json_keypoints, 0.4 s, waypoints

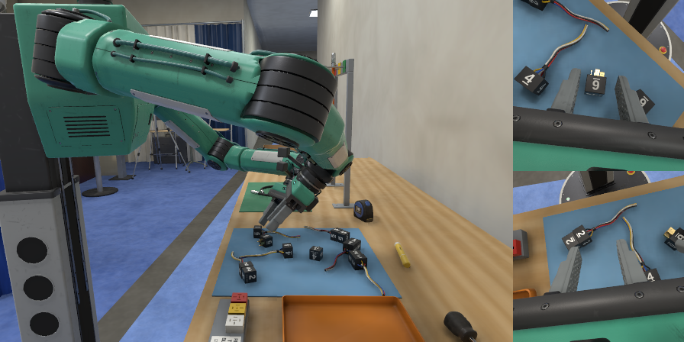R 438 -134 123, -64 16 -75, 24 97 0, 43. L 453 9 64, -64 -30 -71, -42 91 0, 43. Base. Camera 293 -905 415, 14 97 -21, 99 -15 -2
{"right": {"points": [514.3, -153.3, 213.0, 430.1, -164.9, 122.6, 445.1, -103.8, 122.7]}, "left": {"points": [529.4, 45.0, 148.8, 439.5, 37.5, 63.7, 466.0, -19.2, 63.8]}, "base": [0.0, 0.0, 0.000]}

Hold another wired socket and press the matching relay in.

{"right": {"points": [515.3, -153.8, 213.1, 431.1, -165.4, 122.7, 446.1, -104.2, 122.8]}, "left": {"points": [529.2, 44.3, 143.2, 439.3, 36.8, 58.1, 465.8, -19.9, 58.2]}, "base": [0.2, 0.0, 0.000]}
